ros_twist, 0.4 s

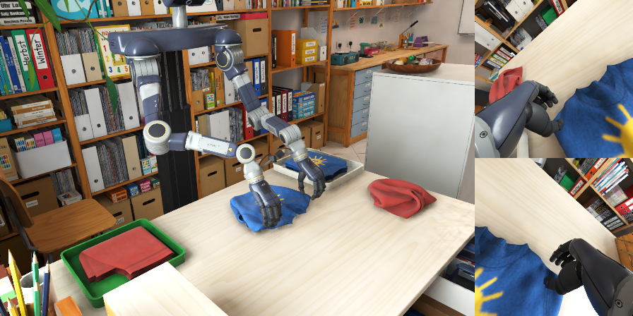R 627 -101 42, -9 1 -100, 99 -9 -9, 34, tips 15 22 125, 21 71 126, 4 72 125, -12 72 121, -28 74 109. L 616 131 42, -8 -1 -100, -99 -8 8, 34, tips 15 -22 124, 21 -71 126, 4 -71 125, -12 -72 122, -27 -74 109. Base. Camera 1369 -881 717, -69 61 -38, 67 74 -5

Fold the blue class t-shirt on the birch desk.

right_twist: {linear: {x: -0.002, y: 0.000, z: -0.022}, angular: {x: 0.00, y: -0.01, z: -0.01}}
right_gripper: {position: 0.034}
right_thumb: {thumb_x: 0.000, thumb_y: 0.000, thumb_z: 0.000}
right_index: {index_x: 0.000, index_y: 0.000, index_z: 0.000}
right_middle: {middle_x: 0.000, middle_y: 0.000, middle_z: 0.000}
right_ring: {ring_x: 0.000, ring_y: 0.000, ring_z: 0.000}
right_little: {little_x: 0.000, little_y: 0.000, little_z: 0.000}
left_twist: {linear: {x: -0.002, y: 0.002, z: -0.023}, angular: {x: 0.01, y: -0.02, z: 0.01}}
left_gripper: {position: 0.034}
left_thumb: {thumb_x: 0.000, thumb_y: 0.000, thumb_z: 0.000}
left_index: {index_x: 0.000, index_y: 0.000, index_z: 0.000}
left_middle: {middle_x: 0.000, middle_y: 0.000, middle_z: 0.000}
left_ring: {ring_x: 0.000, ring_y: 0.000, ring_z: 0.000}
left_little: {little_x: 0.000, little_y: 0.000, little_z: 0.000}
cmd_vel: {linear: {x: 0.000, y: 0.000}, angular: {z: 0.000}}
